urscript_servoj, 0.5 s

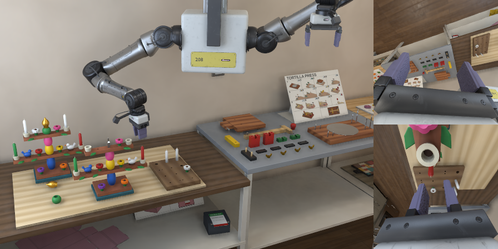R joints 12 64 -42 129 58 -86 -77, 307 -310 270, -6 6 -100, -78 -63 1, 31. L joints -9 124 23 106 126 -91 26, 405 414 719, 0 0 -100, 0 -100 0, 94. Torso joints 616. Base. Camera 1999 90 1037, -92 -10 -39, -11 99 0
servoj([0.2166, 1.1209, -0.7306, 2.2536, 1.0157, -1.4964, -1.3411]) # right
rq_move(170) # right
servoj([-0.1556, 2.1716, 0.4051, 1.8548, 2.1967, -1.5859, 0.4621]) # left
rq_move(0) # left
set_torso([0.616])
set_base([0.000, 0.000, 0.0000])

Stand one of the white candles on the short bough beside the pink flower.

servoj([0.0492, 0.9634, -0.8693, 2.2578, 0.7860, -1.4240, -1.3076]) # right
servoj([-0.1549, 2.1721, 0.4056, 1.8536, 2.1977, -1.5873, 0.4615]) # left
set_base([0.000, 0.000, 0.0001])
